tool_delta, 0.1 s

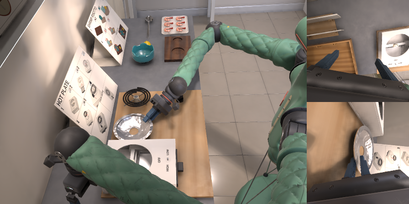R -103 1017 978, -71 49 -51, -40 -87 -28, 14. L -230 767 469, 0 100 0, 40 0 92, 110. Camera 1053, -5 68 73, 100 7 0

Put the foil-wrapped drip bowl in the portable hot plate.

R500500500500500500497 L500500500500500500500
